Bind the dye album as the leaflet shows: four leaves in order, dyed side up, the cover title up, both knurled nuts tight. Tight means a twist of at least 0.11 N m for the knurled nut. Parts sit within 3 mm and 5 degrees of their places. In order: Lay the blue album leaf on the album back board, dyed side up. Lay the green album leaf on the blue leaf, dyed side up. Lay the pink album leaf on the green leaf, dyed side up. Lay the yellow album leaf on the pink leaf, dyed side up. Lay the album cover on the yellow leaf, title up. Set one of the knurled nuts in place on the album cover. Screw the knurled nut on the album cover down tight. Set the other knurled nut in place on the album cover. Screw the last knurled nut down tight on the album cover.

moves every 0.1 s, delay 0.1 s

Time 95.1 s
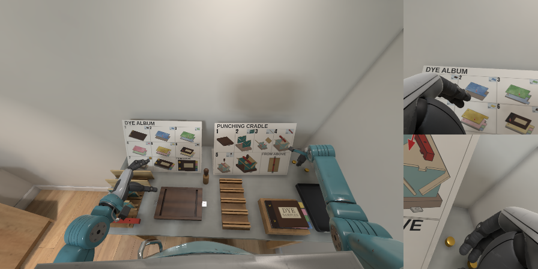C546 R630657348500600500571500570018t515530625i524563625m506564625e593607260 L450626312558563551542530415096t515512623i521394624m504394625e426610195

Re492502503
hold
hold
hold
B499498500
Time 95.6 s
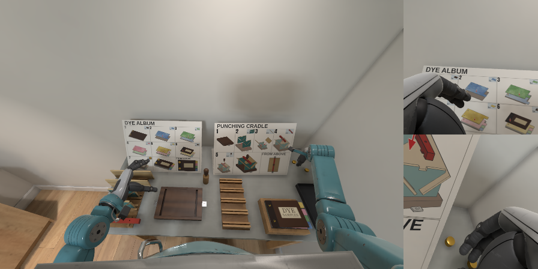C546 R630658348501600500571499570018t515530625i524563625m506564625e588609262 L450626312558563551542530415096t515512623i521394624m504394625e427610195

R500500500 B499489499
B499474498
B499461498
B499458498
B499465498
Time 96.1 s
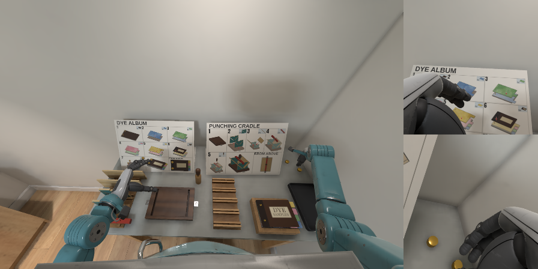C546 R630658348501600500572499570018t515530625i524563625m506564625e586609262 L450626312558563551542530415096t515512623i521394624m504394625e424610195

B500481498
hold
hold
hold
hold
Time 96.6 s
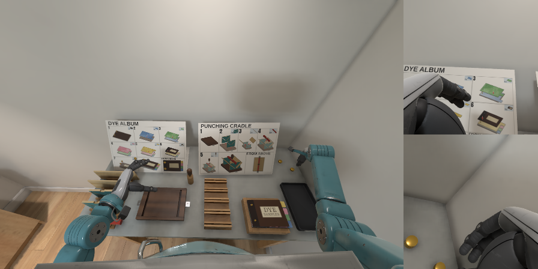C546 R631657348501600500571499570018t515530625i524563625m506564625e589609262 L451626312558563551543530415096t515512623i521394624m504394625e428610195

hold
hold
hold
hold
hold
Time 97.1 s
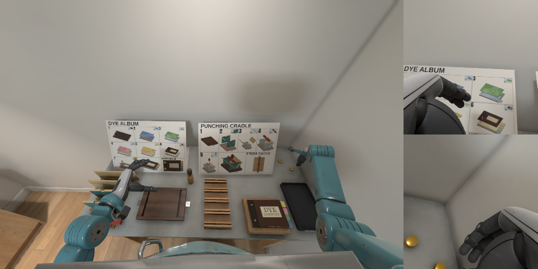C546 R630657348501600500571499570018t515530625i524563625m506564625e589609262 L450626312558563551542530415096t515512623i521394624m504394625e427610195

R502519501
R503535501
R502527501500500501500
R501510500
hold
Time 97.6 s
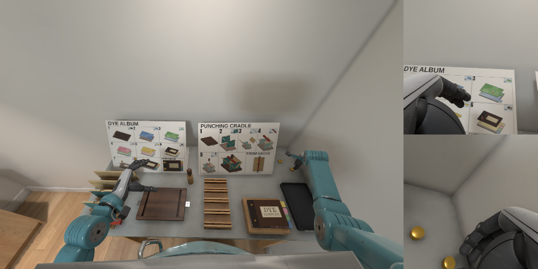C546 R631667348500600500571500570018t515530625i524563625m506564625e588608263 L450626312558563551542530415096t515512623i521394624m504394625e426610195

hold
hold
hold
R503507504t500494500i500506500m500505500
R505514507499501500500t500491500i500509500m500509500
R506516507
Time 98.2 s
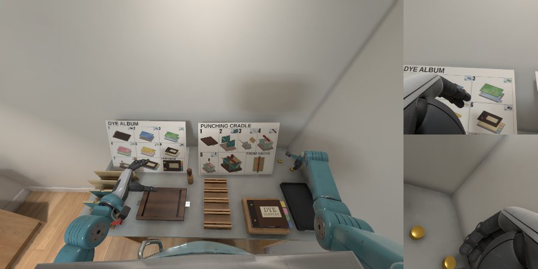C546 R632669349500600500572500570024t515527625i524566625m506566625e588606267 L450626312558563551542530415096t515512623i521394624m504394625e427610195

R504515506500500499500
R503514504
R502514502
R501513501
R500511500
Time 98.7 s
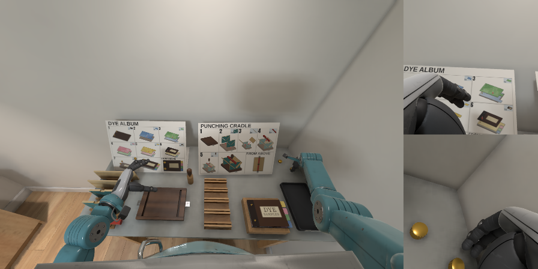C546 R634677352500600500572500569036t515521624i524572625m506573625e589602273 L450626312558563551542530415096t515512623i521394624m504394625e427610195

R500507500
R500503500
hold
hold
Rt500506500i500496500m500495500
R500501499500499500500
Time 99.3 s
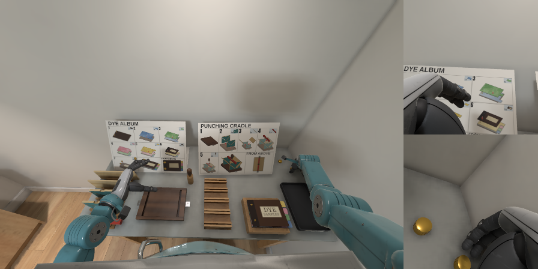C546 R634680352500600500572500569036t515521624i524572625m506573625e589601275 L450626312558563551542530415096t515512623i521394624m504394625e427610195

Rt500506500i500496500
R500501500500499500500t500506500i500496500m500495500
R500501500500499500500t500506500i500496500
R500501500500499500500i500496500m500495500
R500501500500499500500t500506499i500496500m500495500
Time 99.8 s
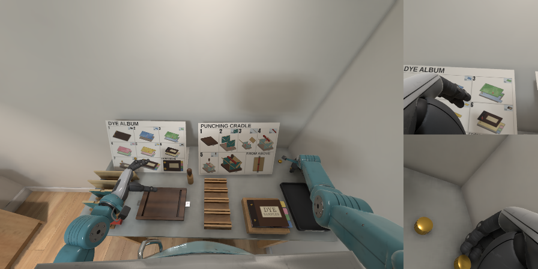C546 R634680352500600500571500571023t515527625i524566625m506565625e589601274 L450626312558563551542530415096t515512623i521394624m504394625e427610195

R500501500500499500500t500506499i500496500m500495500
R501501500500499500500i500496500m500495500
R501499500500498500500t500500499i500495500m501500500
R500490500500497500500t500504499i500499500m500499499
R499478499500494499500t501509498i499498499m500497498
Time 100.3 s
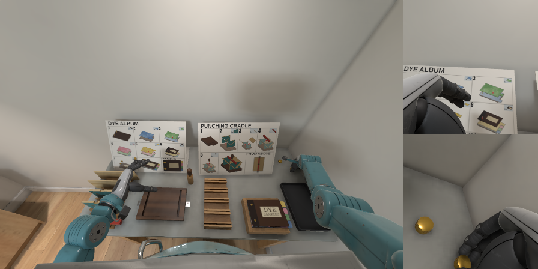C546 R634679352500600499569500572015t515531625i524561626m506561626e590601274 L450626312558563551542530415096t515512623i521394624m504394625e427610195

R493472497500485500500t501514496i499497498m500494497
R487472495500475500500t501512497i499495498
R481474493500467501500i499494498m500494498
R477476491500461501500
R473479490500457501500
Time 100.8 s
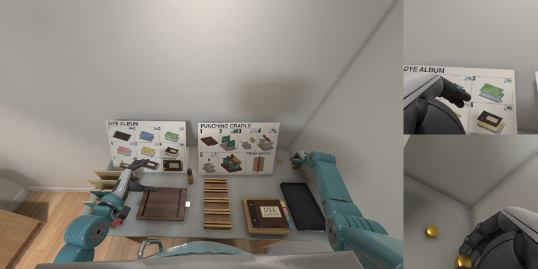C546 R629667349501600499541500591013t516533624i524562625m507560625e595606261 L450626312558563551542530415096t515512623i521394624m504394625e426610195

R470482489500455501500
R467484487499452501500
R465486486499450501500
R465489487500450502500
R468492488500452502500
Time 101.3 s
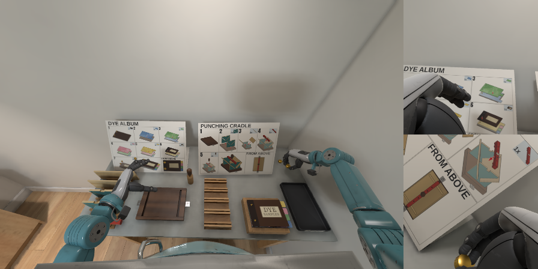C546 R610657342502600499451501587013t516533624i524561625m507560625e607600255 L450626312558563551542530415096t515512623i521394624m504394625e426610195

R471496489500457501500
R475500490499461501500
R476503491499461501500
R478505492499463501500
R486504495500477501500
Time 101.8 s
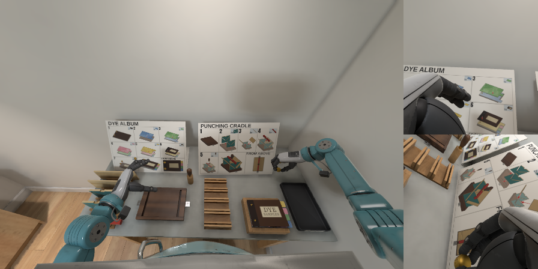C546 R597656337501600500406501535013t516533624i524561625m507560625e606596264 L450626312558563551542530415096t515512623i521394624m504394625e426610195

R495501498500492500500
hold
R500500500499500500500
hold
hold
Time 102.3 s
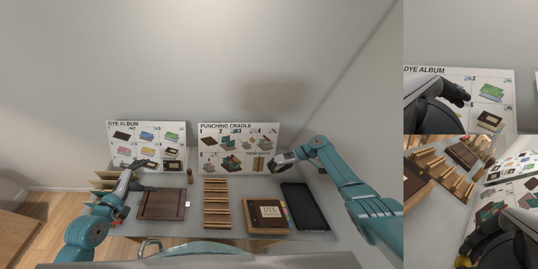C546 R593657335500600500401500515013t516533624i524561625m507560625e604595269 L450626312558563551542530415096t515512623i521394624m504394625e426610195

B500501499
B500505490
B499513475
B498522458
B498529446
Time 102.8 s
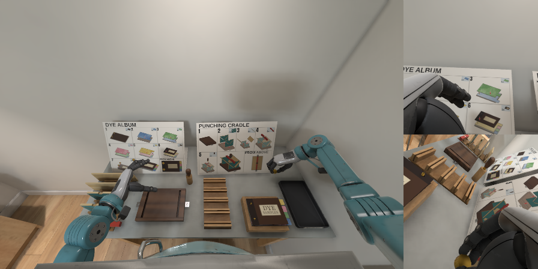C546 R593657335500600499401500515013t516533624i524561625m507560625e603595269 L450626312558563551542531415096t515512623i521394624m504394625e426610195

B499532439
B499532439
B499529445
B499523456
B499514471
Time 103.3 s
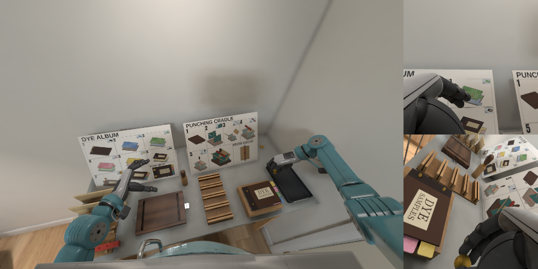C546 R593657335500600499401500515013t516533624i524561625m507560625e604595269 L450626312558563551542530415096t515512623i521394624m504394625e427610195

B499505488
hold
hold
hold
R499499500
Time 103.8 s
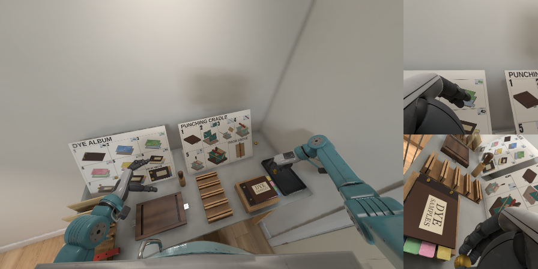C546 R593657335500600499401500515013t516533624i524561625m507560625e604595269 L450626312558563551542530415096t515512623i521394624m504394625e426610195

hold
hold
R488500495500484500500
R474500490500467500500
R466499487500460500500
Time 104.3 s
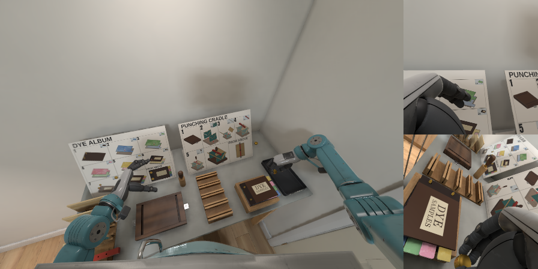C546 R590657334500600499400500499013t516533624i524561625m507560625e601595272 L450626312558563551542531415096t515512623i521394624m504394625e426610195

R464499486500459500500
R460499483500456500500
R456499482500454500500
R456499483499456501500e481500514
R460499485499459501500e487492517
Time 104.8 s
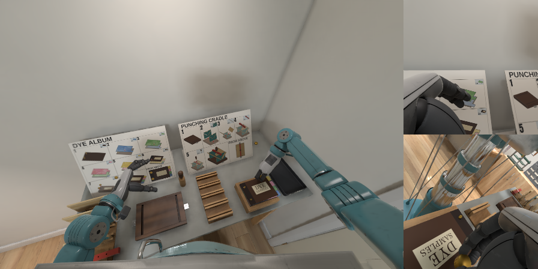C546 R571657326501600501426501433013t516533624i524561625m507560625e594596278 L450626312558563551542530415096t515512623i521394624m504394625e426610195

R466500486499461500500e490487518
R472501488500462500500e490484521
R481503492500461500500e489481522
R491505496499459500500e486482521
R497506498499457500500e486484518
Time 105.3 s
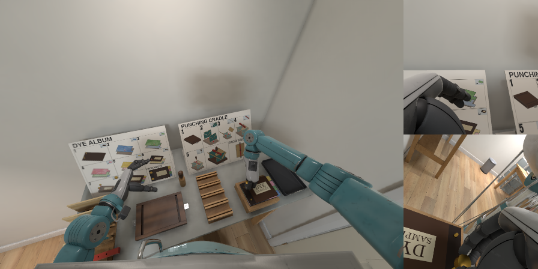C546 R554657320500600501499501400013t516533624i524561625m507560625e586587290 L450626312558563551542530415096t515512623i521394624m504394625e427610195

R500506499499458500500e489486514
R500504500500473500500e494492508
Re498497502
R500500500500499500500
hold
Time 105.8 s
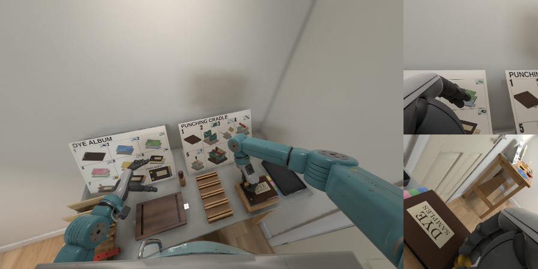C546 R554659319500600500545500411013t516533624i524561625m507560625e583583294 L450626312558563551542530415096t515512623i521394624m504394625e427610195

R500501499
R499504499
R498508499
R498508499
R499507499
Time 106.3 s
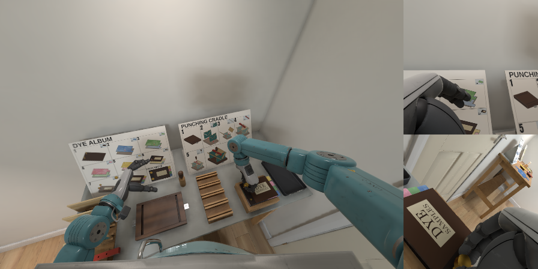C546 R553661319500600500545500411013t516533624i524561625m507560625e582584294 L450626312558563551542530415096t515512623i521394624m504394625e426610195

R500505500
R500504500
R500504500
R500504500
R500502500500503501500
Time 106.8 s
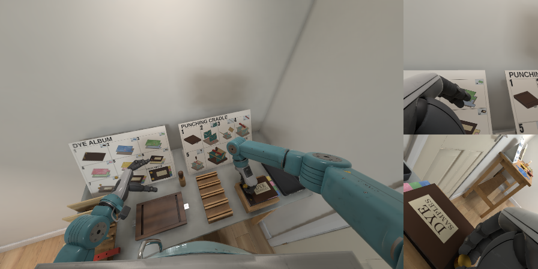C546 R553664319500600500545500411013t516533624i524561625m507560625e580586293 L450626312558563551542530415096t515512623i521394624m504394625e426610195

R500500500500509500500
R500500500500519500500
R500501500500530500500
R500501500500542500500
R500500500500551500500
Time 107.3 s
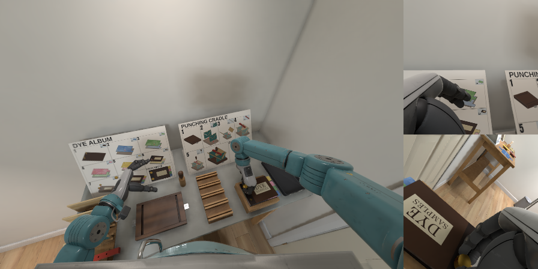C546 R553665319500600500520500402013t515533624i524561625m507560625e582587292 L450626312558563551542530415096t515512623i521394624m504394625e427610195

R501500500500556501500
R501501499500557501500e538504476
R500501499500557500500
R500500499500557500500
R501500499500557500500
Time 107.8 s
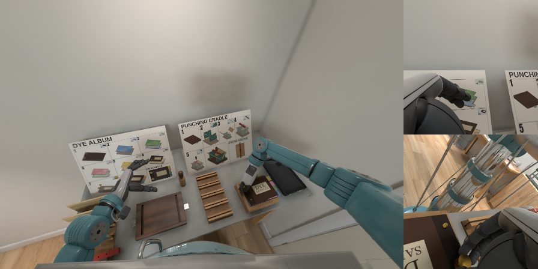C546 R553665319500600500428500431013t515532624i524561625m507560625e598589281 L450626312558563551542530415096t515512623i521394624m504394625e426610195

R501501499500556501500
R500501499500552501500t503512497
R500501498500549500500
R499501498500547500500e515503467
R498500498501545501500e502519458
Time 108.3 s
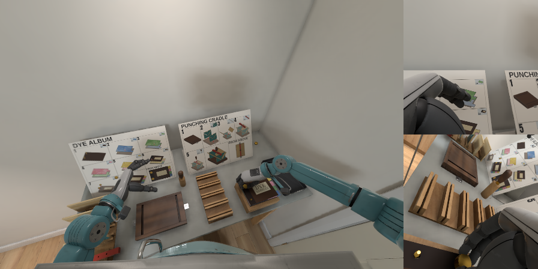C546 R554665319501600499405501532013t515533624i524561625m507560625e616590259 L450626312558563551542530415096t515512623i521394624m504394625e426610195

R498500498501545500500e488532452
R498501498501548500500
R498501499501551499500
R498500499500554499500
R498500499500557499500
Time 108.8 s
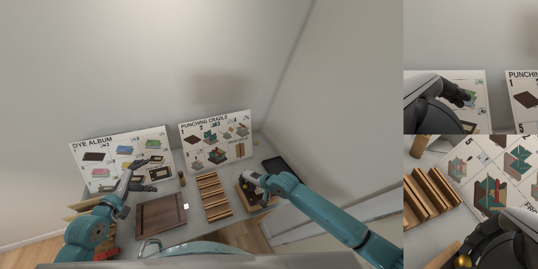C546 R554665319499600499464501593013t515532625i524561625m507560625e601608236 L450626312558563551542530415096t515512623i521394624m504394625e426610195

R498500499501558499500
R498501498500558498500e428524492
R497501498499558499500e452512517
R497500499499555499500e474505535
R498500500500536498500e487501529
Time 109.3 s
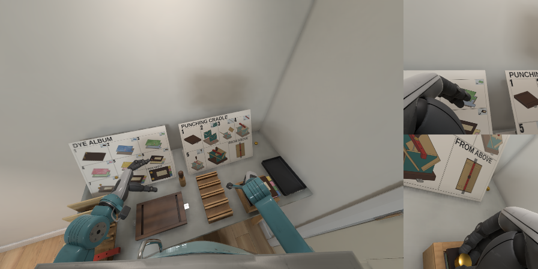C546 R554665318498600500564502577013t516533624i524562625m507560625e573619236 L450626312558563551542530415096t515512623i521394624m504394625e427610195

R498500500500514498500
hold
hold
Rt501509498i500495499m499496499e503500503
R499500500500498500500t500503499i500498499m500499499
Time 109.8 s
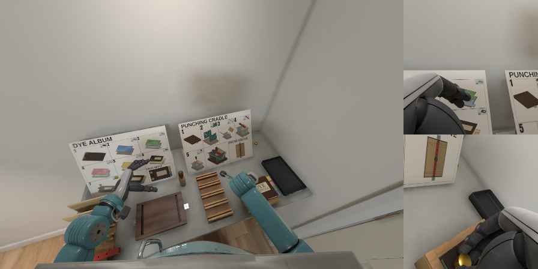C546 R553665318500600500579500561013t516533625i524562625m507560625e572619240 L450626312558563551542530415096t515512623i521394624m504394625e426610195

R499500500500495500500t500499500i500501500m500501500
R499500500500491500500t500499500e513497499
R499500500500481500500t500498500i499502500m500502500
R500500500500470500500t500497500i500502500m500502500
R500500500500458500500t500494500i500505500m500505500
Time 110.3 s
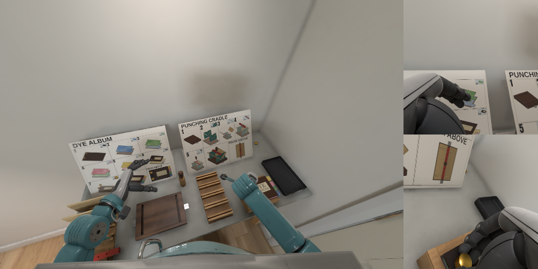C546 R553665318500600500564500577017t516531625i524564625m506563625e582616238 L450626312558563551542530415096t515512623i521394624m504394625e426610195

R500500500500449501500m500506500e561475501
R501500500500444501500i500502500m500506500
R501499501500443501500m500502500
R500499501499444501500
R501499500499446501500m500499500
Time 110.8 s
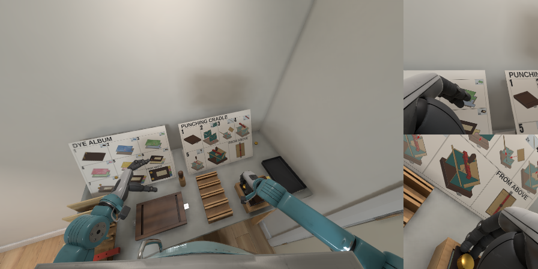C546 R553665318501600500484500599028t516526625i524568625m506569625e607603242 L450626312558563551542530415096t515512623i521394624m504394625e426610195

R502499501500452501500m500499500
R503499502500460501500
R503499502500463501500
R502499502500463501500
R501499502500463501500
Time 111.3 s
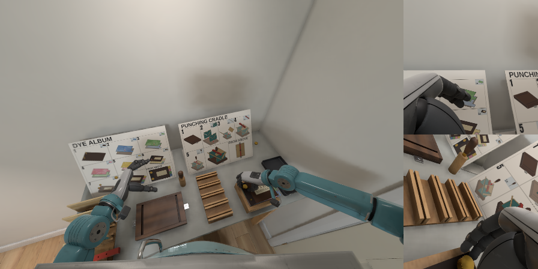C546 R554665318501600500412501548027t516526625i524568625m506568625e618584263 L450626312558563551542530415096t515512623i521394624m504394625e427610195

R499499502499461501500
R499499501499455500500
R498499501500448500500
R498499501500444500500
R499500501500443500500
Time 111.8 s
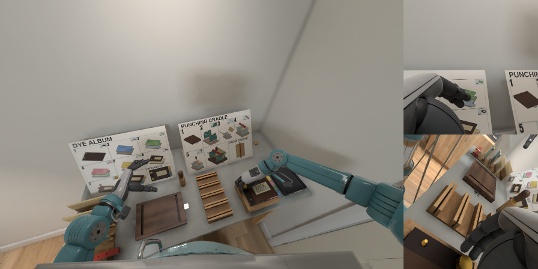C546 R554665318500600500403500478027t516526625i524568625m506568625e610586273 L450626312558563551542530415096t515512623i521394624m504394625e427610195

R499500500500443500500
R500499500500442499500e458495533
R500499500500442499500
R500499501500443499500e465491524
R500500500501443498500
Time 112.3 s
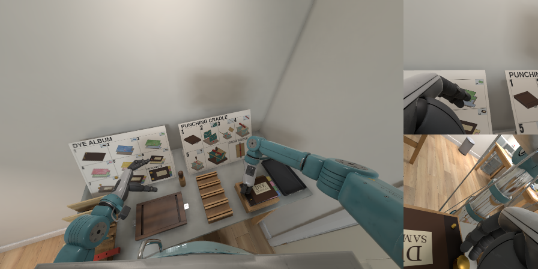C546 R553664318498600500481499402027t516526625i524568625m506568625e586585292 L450626312558563551542530415096t515512623i521394624m504394625e427610195

R500500501501444498500
R499500500500461499500
R500500500500484499500
hold
hold
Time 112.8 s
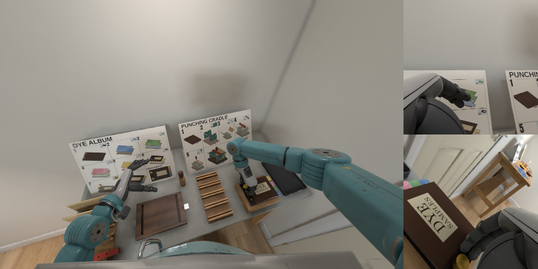C546 R553664318500600499545500411027t516526625i524568625m506568625e580583295 L450626312558563551542530415096t515512623i521394624m504394625e427610195

R500500502t500503500i500498500m500498500
R500500503501501500500t500506500i500495500m500495500
Ri500495500m500495500
R501500500500502500500t499505500i500495500m500495500
R501500500500503500500t499505500m500495500
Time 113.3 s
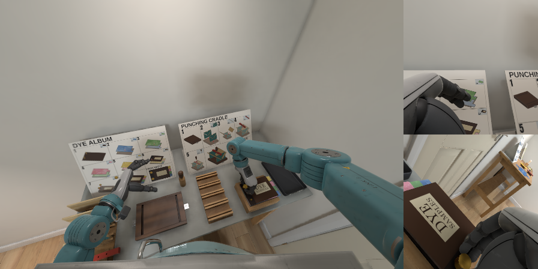C546 R553664319500600500545500410019t516530625i524564626m506564625e580583295 L450626312558563551542530415096t515512623i521394624m504394625e427610195

R500500500500505500500t500505500i499500500m500500499
R500500500500510500500t501504498i499498499m500498498
R500500500500518500500t501508497i499495499m500496498
R500501500500535500500t501511496i499493498m500493498e510500496
R501501500500550500500
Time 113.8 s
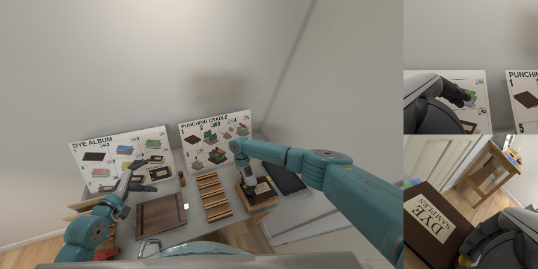C546 R553664319500600500523500403014t515533624i524562626m506562625e582583294 L450626312558563551542530415096t515512623i521394624m504394625e426610195

R501500500500557501500t502511497
R501500500500558501500i499494498
R500500500500559500500
R500500499500559500500e544501468
R500500499501558501500
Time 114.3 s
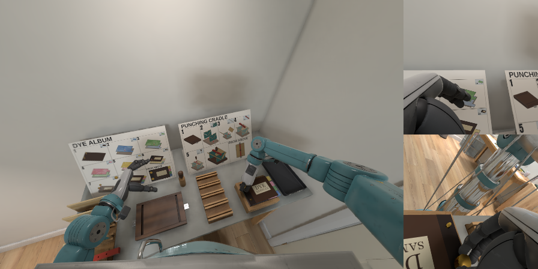C546 R554665319501600500427501432013t515533624i524562625m507561625e601586282 L450626312558563551542530415096t515512623i521394624m504394625e426610195

R500500499501557501500
R500500499500553501500
R500500499500548501500
R500500499501544500500
R499500499501539501500e513499477
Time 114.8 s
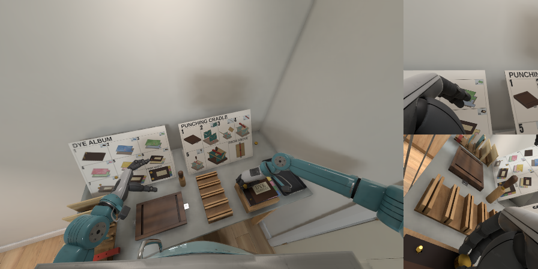C546 R554664319501600500403501522013t515533624i524562625m507561625e617583266 L450626312558563551542530415096t515512623i521394624m504394625e426610195

R499500498501536501500e506509474
R498500498500536501500
R498500499500539500500
R498500499501542500500
R498500500501546500500
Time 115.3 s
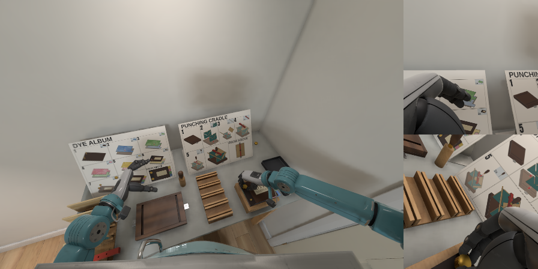C546 R554665318500600499434501575013t515533624i524561625m507561625e618589254 L450626312558563551542530415096t515512623i521394624m504394625e426610195

R498500500501553500500
R498500500501558500500
R498500500501559500500
R499500500500559499500t504512496
R499500500499560499500e429527505
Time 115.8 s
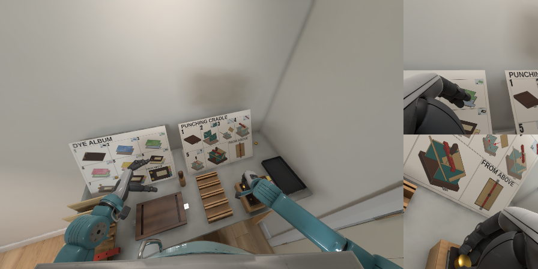C546 R553665319499600501535500594013t514533624i524561625m507561625e589614238 L450626312558563551542530415096t515512623i521394624m504394625e426610195

R498500500500549499500
R498500500500525499500
R498499500500507499500
hold
R499500500
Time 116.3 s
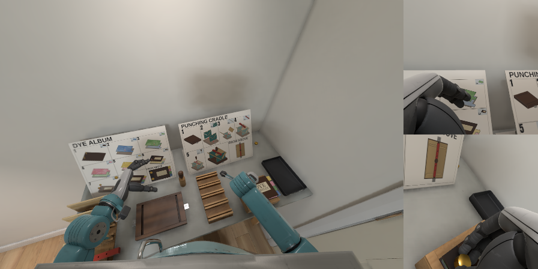C546 R553665318500600501579500561013t516533624i524562625m507561625e574618241 L450626312558563551542530415096t515512623i521394624m504394625e427610195

hold
hold
R499499500
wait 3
Rt501506498i499496499m500498499
R499500501500499500500t500501500i500499500m500499500
R499500501500496500500t500499500i500501500m500501500
R499499500500491500500t500499500i500502500m500502500
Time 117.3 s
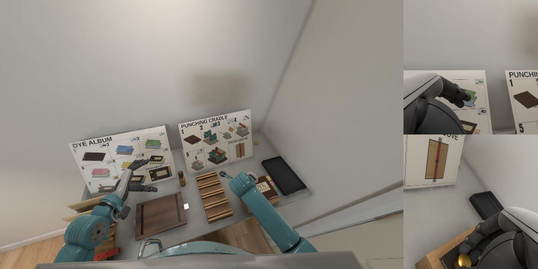C546 R553665319500600501578499563015t515532624i524563626m507562625e574618241 L450626312558563551542530415096t515512623i521394624m504394625e426610195

R499500500500481500500t501498500i500503500m500502500
R500500500500470500500t501497500i500503500m500502500
R501500500499458500500t500495500i500503500m500504500e552483496
R501500500499448500500m500505500
R501500500500444500500t499497500m500503500
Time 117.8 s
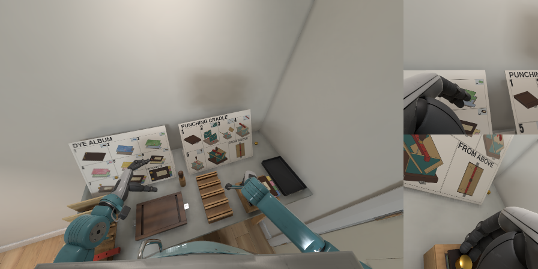C546 R553664319501600500535500594023t516528624i524567626m507566625e588614239 L450626312558563551542530415096t515512623i521394624m504394625e427610195

R501500500500443501500
R500500500499444501500
R501500500499446501500
R502499501500453501500
R504498502500461501500
